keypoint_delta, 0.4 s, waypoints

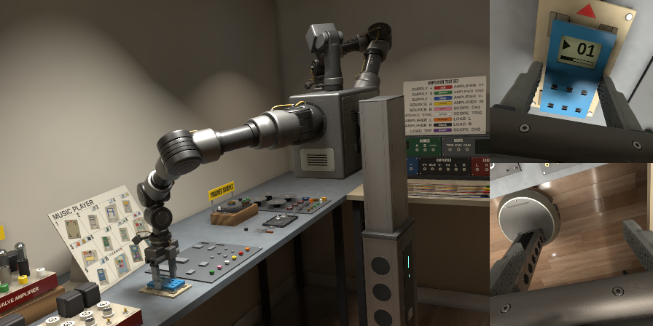R 340 187 2249, 0 100 0, 55 0 84, 110. L -304 597 1489, 0 100 0, 52 0 86, 63. Base. Camera 623, -2 16 99, 100 9 0

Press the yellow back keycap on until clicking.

R500500500 L525476524478500465520500534 B500500500
